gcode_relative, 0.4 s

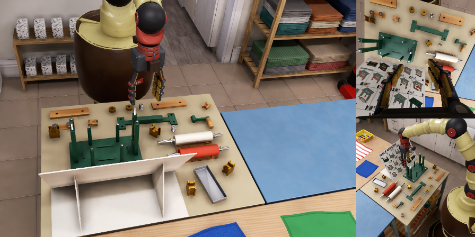R 583 -239 270, -2 0 -100, 14 99 -1, 73. Base. Camera 1307 -782 1017, -53 51 -68, 62 78 11

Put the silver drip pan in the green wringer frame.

G91 G1 X77.8 Y42.4 Z-38.1 A0.0 B0.3 C-2.1 S73.3
